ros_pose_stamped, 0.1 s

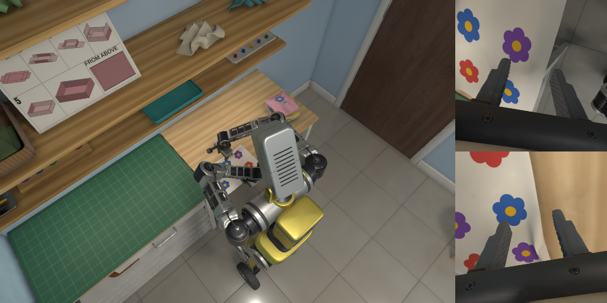R 510 -65 835, 9 0 -100, 100 0 9, 51. L 328 -64 822, 42 0 -91, -91 0 -42, 49. Base. Camera -166 413 2303, 40 -30 -86, -64 -77 -3
right_pose: {position: {x: 0.5104, y: -0.0652, z: 0.8352}, orientation: {x: 0.706, y: 0.706, z: 0.031, w: 0.032}}
right_gripper: {position: 0.0510}
left_pose: {position: {x: 0.3284, y: -0.0641, z: 0.8215}, orientation: {x: -0.692, y: 0.690, z: -0.150, w: 0.152}}
left_gripper: {position: 0.0494}
base: {forward: 0.0000, left: 0.0000, turn_left: 0.000}

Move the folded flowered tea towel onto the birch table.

right_pose: {position: {x: 0.5169, y: -0.0651, z: 0.8212}, orientation: {x: 0.707, y: 0.707, z: 0.013, w: 0.014}}
right_gripper: {position: 0.0479}
left_pose: {position: {x: 0.3300, y: -0.0642, z: 0.8102}, orientation: {x: -0.687, y: 0.685, z: -0.171, w: 0.171}}
left_gripper: {position: 0.0524}
